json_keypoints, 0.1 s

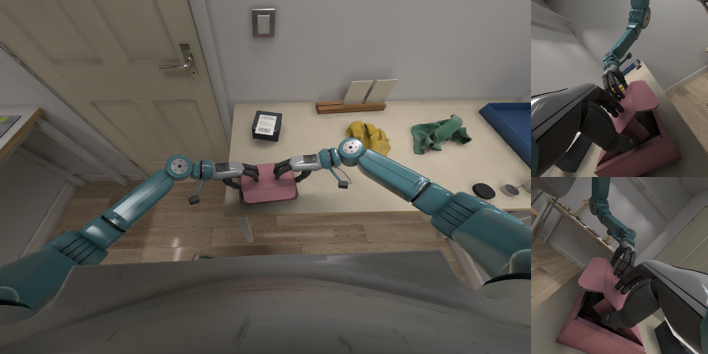R 416 -86 85, -2 45 -89, 10 89 45, 50, tips 15 12 125, 21 78 125, 4 77 125. L 405 46 86, 5 -45 -89, -22 87 -45, 51, tips 15 -12 124, 21 -78 125, 4 -78 125. Base. Camera 110 -3 627, 50 -2 -86, -4 -100 0
{"right": {"points": [417.6, -140.7, 192.2, 412.0, -117.4, 69.5, 419.1, -55.1, 101.2], "thumb": [15.5, 12.3, 124.8], "index": [20.6, 77.7, 125.3], "middle": [4.0, 77.5, 125.1]}, "left": {"points": [399.8, 100.4, 192.6, 397.4, 76.9, 69.8, 413.1, 15.6, 101.6], "thumb": [14.7, -11.7, 124.4], "index": [20.8, -77.5, 125.4], "middle": [4.1, -77.5, 125.5]}, "base": [0.0, 0.0, 0.000]}

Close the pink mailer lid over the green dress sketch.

{"right": {"points": [420.6, -129.6, 200.6, 413.3, -117.4, 76.8, 419.3, -55.0, 100.8], "thumb": [15.7, 15.4, 124.7], "middle": [4.0, 77.6, 125.1]}, "left": {"points": [404.2, 91.3, 200.1, 397.1, 83.2, 74.0, 414.2, 10.6, 103.3], "thumb": [14.7, -6.1, 124.4], "index": [20.8, -86.0, 125.4], "middle": [4.1, -86.6, 125.5]}, "base": [0.1, -0.2, 0.000]}
